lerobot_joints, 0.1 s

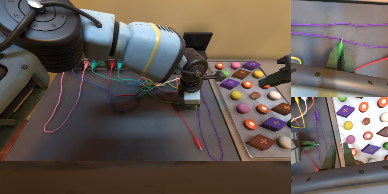R joints 147 80 -97 133 92 -89 53, 414 -346 184, 35 1 -94, 0 -100 -1, 19. L joints 132 -12 -117 77 -60 46 155, 438 -193 20, -6 -34 -94, -98 20 -1, 11. Torso joints 389. Base. Head 0 55. Camera 193 0 430, 57 0 -82, 0 -100 0
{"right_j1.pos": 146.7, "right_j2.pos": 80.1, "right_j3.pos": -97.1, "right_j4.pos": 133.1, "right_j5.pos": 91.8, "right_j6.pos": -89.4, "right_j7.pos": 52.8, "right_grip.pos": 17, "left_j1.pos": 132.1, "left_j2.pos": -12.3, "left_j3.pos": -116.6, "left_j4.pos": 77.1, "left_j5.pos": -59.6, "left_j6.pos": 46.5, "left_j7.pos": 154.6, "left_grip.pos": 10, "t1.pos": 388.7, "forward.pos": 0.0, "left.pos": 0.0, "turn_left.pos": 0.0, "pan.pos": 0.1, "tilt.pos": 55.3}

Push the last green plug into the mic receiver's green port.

{"right_j1.pos": 146.7, "right_j2.pos": 80.1, "right_j3.pos": -97.1, "right_j4.pos": 133.1, "right_j5.pos": 91.8, "right_j6.pos": -89.4, "right_j7.pos": 52.9, "right_grip.pos": 17, "left_j1.pos": 134.5, "left_j2.pos": -11.2, "left_j3.pos": -113.5, "left_j4.pos": 77.1, "left_j5.pos": -57.6, "left_j6.pos": 50.3, "left_j7.pos": 152.0, "left_grip.pos": 0, "t1.pos": 388.8, "forward.pos": 0.1, "left.pos": 0.0, "turn_left.pos": 0.0, "pan.pos": 0.0, "tilt.pos": 55.2}
